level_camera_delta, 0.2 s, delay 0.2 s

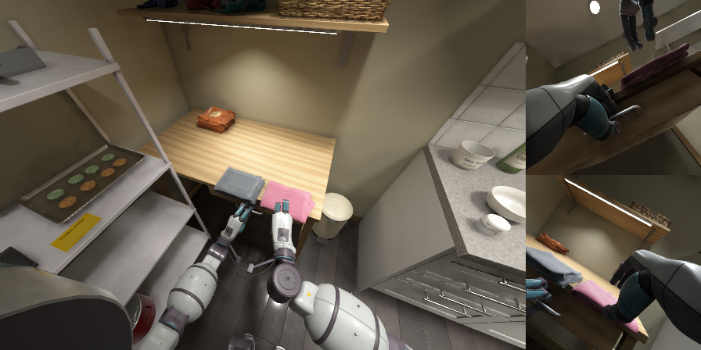R 66 619 343, 9 67 73, 9 -74 67, 50, tips 22 23 153, 30 94 155, 6 94 155. L -66 764 454, 52 17 84, -10 99 -14, 12, tips 22 -42 153, 30 -74 154, 6 -76 154. Base. Head 12 48. Camera 1506, 0 74 67, 100 0 0

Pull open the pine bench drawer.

R500500500500500500499t500500500i501499500m500500500 L500500500500500500488t503476491i500517494m500509497 B500500500
